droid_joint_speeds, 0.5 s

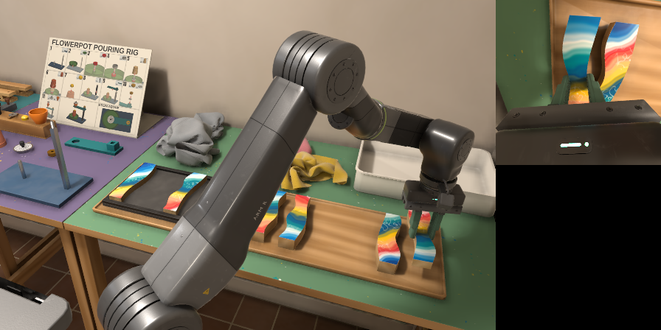R joints 31 49 62 0 68 135, 550 -374 64, 0 -1 -100, -25 97 -1, 28. Torso joints 420. Base. Camera -263 -277 655, 80 32 -51, 38 -92 2

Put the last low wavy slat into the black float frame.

[-0.36, -0.31, 0.47, 0.00, -0.15, -0.76, 1.00, 0.000, 0.000, 0.000, 0.000]
